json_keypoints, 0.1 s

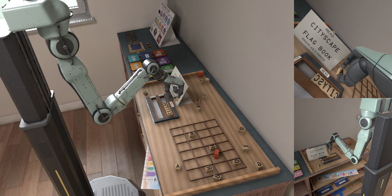R 564 118 943, 2 -9 -100, 99 16 0, 12, tips 19 34 148, 21 76 150, 8 54 75, -13 52 67. Base. Camera 280 -1024 1802, 9 81 -58, 98 -19 -12
{"arm": {"points": [561.4, 129.2, 1062.1, 547.8, 115.9, 942.5, 579.2, 120.9, 942.6], "thumb": [19.5, 34.0, 148.2], "index": [20.7, 75.8, 149.8], "middle": [8.1, 53.9, 75.4], "ring": [-13.4, 52.1, 67.1]}, "base": [0.0, 0.0, 0.000]}

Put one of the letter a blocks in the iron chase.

{"arm": {"points": [532.0, 173.1, 1050.1, 523.2, 162.4, 930.4, 543.2, 163.8, 930.5], "thumb": [20.5, 45.6, 145.5], "index": [22.7, 64.4, 146.2], "middle": [8.1, 53.9, 75.3]}}
